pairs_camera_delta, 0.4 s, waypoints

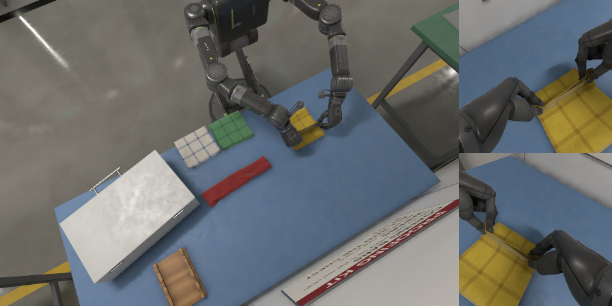R 305 -74 1223, 18 1 98, 60 79 -12, 0, tips 17 39 125, 26 49 125, 7 50 126, -10 43 56, -22 42 51. L 432 -136 1241, -31 27 91, -34 -92 16, 0, tips 16 -37 126, 26 -47 125, 7 -48 126, -10 -43 56, -22 -42 51. Base. Camera 2019, -6 -38 -92

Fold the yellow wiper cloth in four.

R: position x=+5 y=+15 z=+11 rotation rx=+2.3 ry=+0.4 rz=+2.0 thumb thumb_x=+2 thumb_y=+31 thumb_z=-15 index index_x=-7 index_y=-15 index_z=-7 middle middle_x=-2 middle_y=-15 middle_z=-9 ring ring_x=+0 ring_y=+0 ring_z=+0 little little_x=+1 little_y=-1 little_z=+1 | L: position x=+7 y=+14 z=+11 rotation rx=+1.6 ry=-2.6 rz=-2.0 thumb thumb_x=+3 thumb_y=-35 thumb_z=-16 index index_x=-8 index_y=+13 index_z=-7 middle middle_x=-3 middle_y=+14 middle_z=-9 ring ring_x=+0 ring_y=+0 ring_z=+0 little little_x=+1 little_y=+0 little_z=+0 | base forward=+0 left=+0 turn_left=+0.0
